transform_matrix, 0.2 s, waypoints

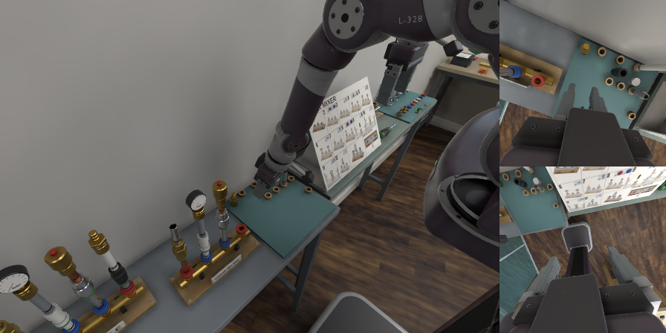R 328 -125 383, 0 0 -100, 0 -100 0, 94. L 479 190 133, 29 8 -95, 21 -98 -2, 30. Base. Camera 124 585 677, 54 -53 -65, -69 -72 1
right matrix: 1.000 0.000 -0.001 0.328 0.000 -1.000 -0.002 -0.125 -0.001 0.002 -1.000 0.383; gripper: 0.094
left matrix: 0.934 0.208 0.290 0.479 0.193 -0.978 0.081 0.190 0.300 -0.020 -0.954 0.133; gripper: 0.030
base: 0.000 0.000 0.000

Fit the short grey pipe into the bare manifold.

right matrix: 1.000 0.000 -0.001 0.327 0.000 -1.000 -0.001 -0.126 -0.001 0.001 -1.000 0.383
left matrix: 0.957 0.156 0.244 0.487 0.149 -0.988 0.048 0.147 0.249 -0.009 -0.969 0.133
